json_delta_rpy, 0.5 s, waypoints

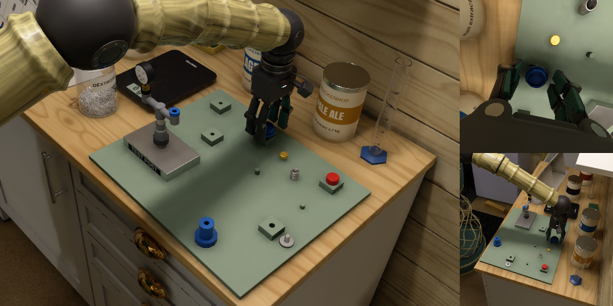R 932 -414 58, 0 1 -100, -99 14 0, 58. Camera 123 -903 827, 60 43 -68, 63 -77 6

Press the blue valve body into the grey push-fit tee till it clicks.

{"arm": {"position": {"x": -0.8, "y": 0.8, "z": -5.7}, "rotation": {"roll": 0.1, "pitch": 0.0, "yaw": 0.0}, "grip": 0.24}}
